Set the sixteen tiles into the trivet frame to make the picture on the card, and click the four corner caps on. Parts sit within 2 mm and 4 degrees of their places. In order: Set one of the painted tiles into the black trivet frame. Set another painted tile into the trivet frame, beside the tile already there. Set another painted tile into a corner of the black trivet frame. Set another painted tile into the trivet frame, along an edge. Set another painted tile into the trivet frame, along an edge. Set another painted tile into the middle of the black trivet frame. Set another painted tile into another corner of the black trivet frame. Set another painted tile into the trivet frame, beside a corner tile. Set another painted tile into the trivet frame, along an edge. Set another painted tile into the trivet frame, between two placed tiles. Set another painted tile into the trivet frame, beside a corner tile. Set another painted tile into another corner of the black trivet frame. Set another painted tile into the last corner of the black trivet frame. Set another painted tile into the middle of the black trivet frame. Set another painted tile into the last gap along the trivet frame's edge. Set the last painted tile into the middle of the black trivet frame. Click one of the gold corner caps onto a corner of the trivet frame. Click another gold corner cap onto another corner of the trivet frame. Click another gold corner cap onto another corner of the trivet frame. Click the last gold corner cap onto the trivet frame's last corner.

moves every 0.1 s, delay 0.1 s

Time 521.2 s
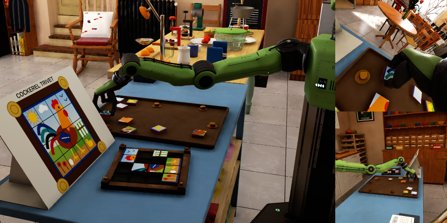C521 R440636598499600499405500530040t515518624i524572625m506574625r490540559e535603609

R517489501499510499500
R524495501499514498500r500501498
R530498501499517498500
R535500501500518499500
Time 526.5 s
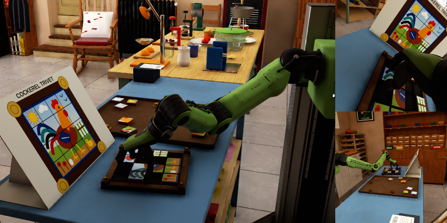C521 R478639489499600500403499523055t515511624i524581625m507581626r490542559e538621542

R500464500498499499500r500499505
R500466500498499499500r500499504
R500474501498499500500r500499503
R500485501499499500500
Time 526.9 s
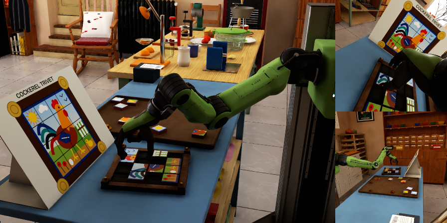C521 R478626488500600497402500521056t515511624i524582625m507582626r490541565e537615540

hold
hold
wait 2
B500500499
B500500492
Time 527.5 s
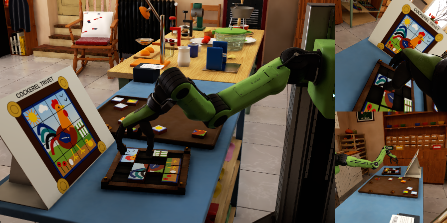C521 R478623489500600497402500520056t515511624i524582625m507582626r490540566e536613539

B500500478
B500500462
R499499502 B500500449
B499500438
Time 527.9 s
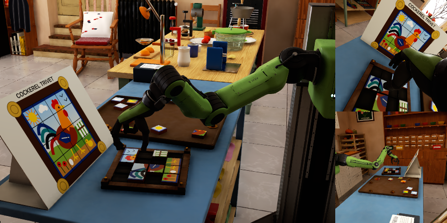C521 R473623499499600497403500526056t516511624i524582625m507582626r490540566e534613546

R499500501 B499500430
B500500427
B500500427
B500500431
